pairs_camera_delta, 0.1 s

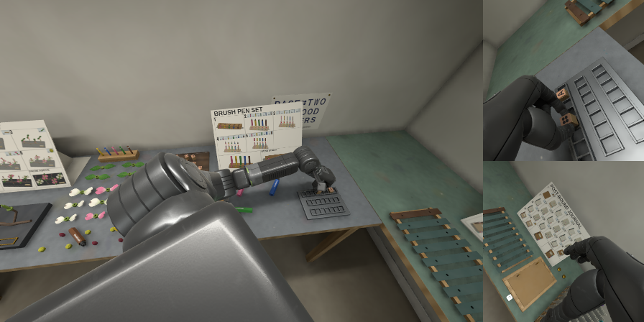R 604 255 27, 0 66 75, 84 -41 36, 96, tips 15 -12 123, 21 106 124, 4 106 125, -13 107 122, -28 104 102. L 329 120 724, 4 67 74, -99 14 -7, 3, tips 15 -34 124, 16 -58 125, 6 -45 63, -10 -42 56, -22 -41 51. Base. Head 57 48. Camera 670, 0 -66 -75

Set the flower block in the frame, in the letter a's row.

L: position x=+0 y=+1 z=+0 grip=-3 thumb thumb_x=+5 thumb_y=-32 thumb_z=-14 index index_x=+7 index_y=+31 index_z=-17 middle middle_x=+0 middle_y=+0 middle_z=+0 ring ring_x=+0 ring_y=-1 ring_z=-1 little little_x=+0 little_y=+0 little_z=+0 | base forward=+0 left=+0 turn_left=+0.0
